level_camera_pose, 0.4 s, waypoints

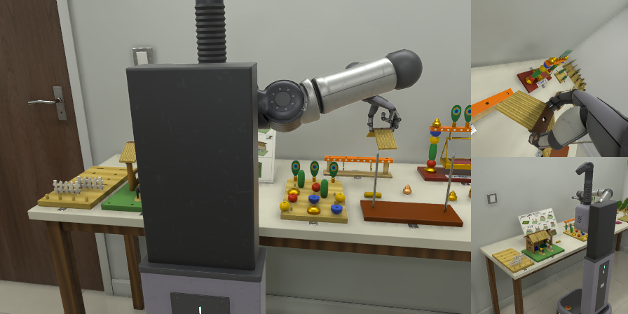R 460 315 1201, 1 100 1, 100 -1 -4, 52, tips 13 8 105, 20 72 105, 5 72 105, -9 35 49. Base. Camera 1296, -1 32 95, 100 3 0
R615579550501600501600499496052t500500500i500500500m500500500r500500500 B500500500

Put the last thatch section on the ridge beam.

R575561563500600500599500487037t500507500i500497500m500497500
